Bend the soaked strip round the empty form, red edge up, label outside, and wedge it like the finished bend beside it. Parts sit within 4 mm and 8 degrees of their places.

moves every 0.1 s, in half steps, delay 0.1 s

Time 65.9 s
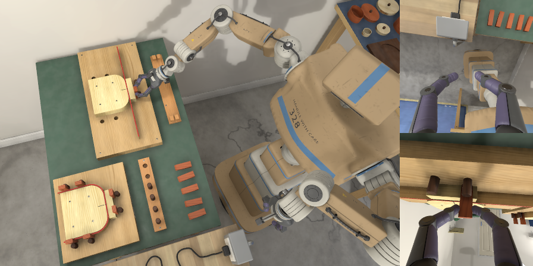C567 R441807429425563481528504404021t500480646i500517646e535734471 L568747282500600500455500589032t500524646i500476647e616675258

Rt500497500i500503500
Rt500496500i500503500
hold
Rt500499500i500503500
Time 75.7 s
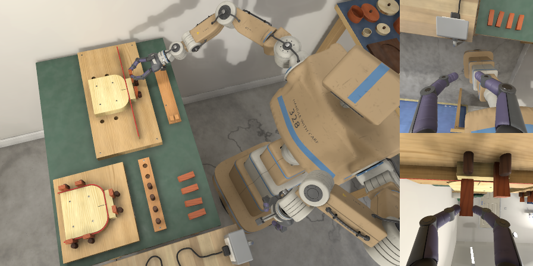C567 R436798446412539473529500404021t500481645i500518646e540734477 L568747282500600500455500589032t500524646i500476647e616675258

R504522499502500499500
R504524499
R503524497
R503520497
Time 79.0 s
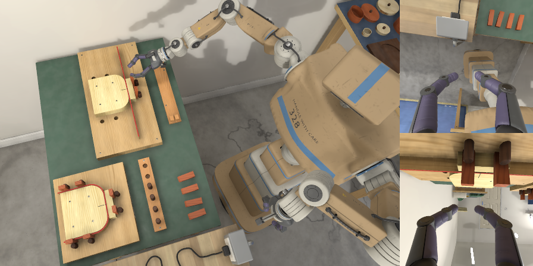C567 R436791446412540474528501404032t500476646i500524647e543731480 L568747282500600500455500589032t500524646i500476647e616675258

hold
B505495502
B514485506
B523475510
B531468513
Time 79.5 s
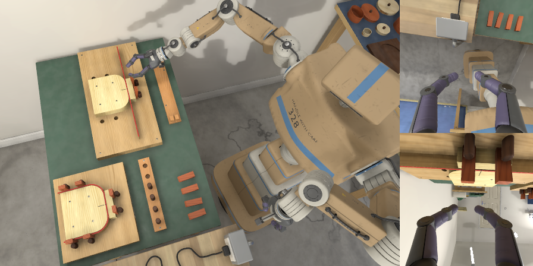C567 R431790445412539473530501405032t500476646i500524647e533731480 L564747282500600500454500589032t500524646i500476647e610675261

R497502503 B536463515
B539460516
B538461516
B534465514
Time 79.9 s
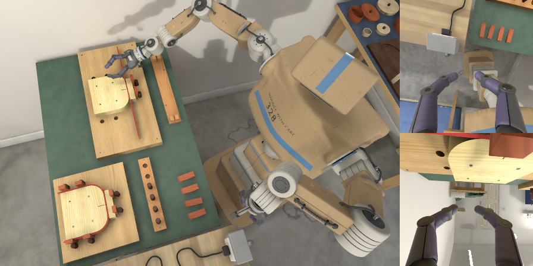C567 R408792444414540469533500406032t500476646i500524647e512731483 L547747287500600500451501587032t500524646i500476647e597675266

B528471512
B520479509
B510490504
hold
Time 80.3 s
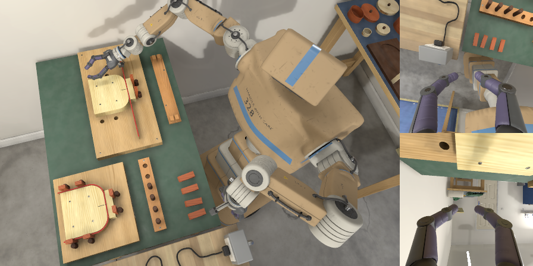C567 R388792442415540466537500407032t500476646i500524647e492731485 L533747290500600499447501585032t500524646i500476647e585675270

hold
hold
hold
hold
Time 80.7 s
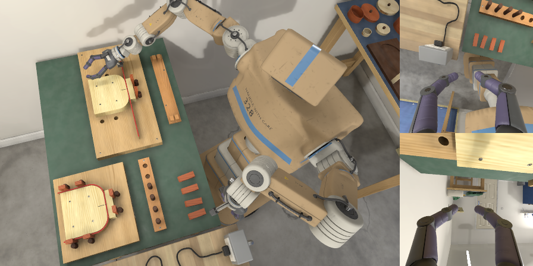C567 R389791442415539466537501407032t500476646i500524647e491731485 L534747290500600500447500585032t500524646i500476647e584675270

hold
hold
R521496472505496496500t500502500i500498500
R538502443509492492500t500504499i500494499
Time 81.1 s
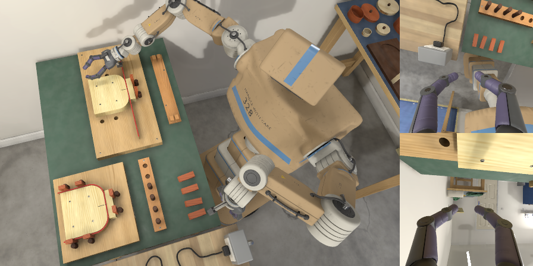C567 R388792441415540466537501407032t500476646i500524647e491730485 L533747290500600500447500585032t500524646i500476647e584675270

R551504419515486490500t500501500i500498500
R563502401516482488500
R569502390517480486500t500499500i500502500
R569500390517480486500
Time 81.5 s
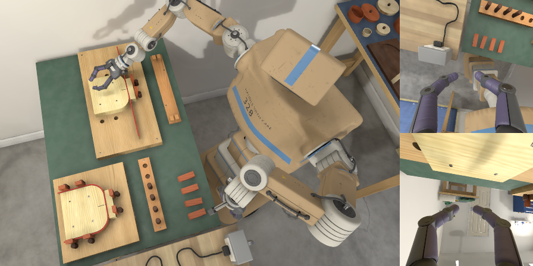C567 R400793423422550462547507412027t500477646i500521647e490729484 L533747290500600500447500585032t500524646i500476647e584675270

R572502388517480486500
R569502390515480487500e461492452
R568500392514478488500e459492443 L503498500
R568498389512478490500e457492432
